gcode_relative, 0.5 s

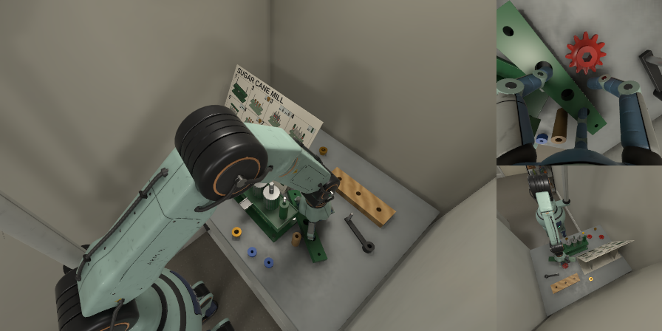R 521 -88 870, 7 -3 -100, 2 -100 4, 69, tips 0 -53 146, 19 11 141, -42 32 147. Base. Camera 193 -245 1659, 32 48 -82, 77 -63 -7

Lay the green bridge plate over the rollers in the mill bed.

G91 G1 X-6.4 Y-48.2 Z23.3 A-2.3 B-6.3 C10.0 S54.5
M100 (middle) -1.7 -1.2 0.1
